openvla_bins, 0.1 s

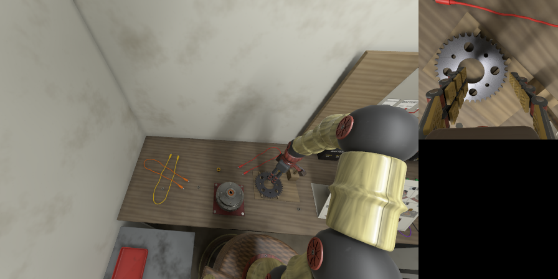R 372 197 937, -1 58 82, 75 -53 39, 72. Base. Camera 973, 0 -57 -82

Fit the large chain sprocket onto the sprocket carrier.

129 131 132 128 128 128 140 128 128 128
